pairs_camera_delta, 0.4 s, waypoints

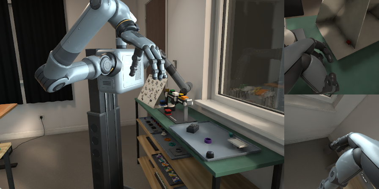R 12 -66 628, 3 98 21, 76 12 -63, 96, tips 17 -13 122, 29 106 123, 6 107 125, -18 107 121. L 316 71 1851, 16 59 79, 94 -35 7, 13, tips 17 -26 108, 26 -66 109, 6 -44 75, -13 -40 67. Base. Camera 515, -2 -98 -21

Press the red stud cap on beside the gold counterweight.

R: position x=+0 y=+0 z=+0 thumb thumb_x=+0 thumb_y=+0 thumb_z=+0 index index_x=+0 index_y=+0 index_z=+0 | L: position x=-70 y=-2 z=+51 rotation rx=-12.2 ry=-11.6 rz=+5.0 grip=+1 thumb thumb_x=+0 thumb_y=+0 thumb_z=+0 index index_x=+0 index_y=+0 index_z=+0 middle middle_x=+0 middle_y=+0 middle_z=+0 ring ring_x=+0 ring_y=+0 ring_z=+0 | base forward=+0 left=+0 turn_left=+0.0
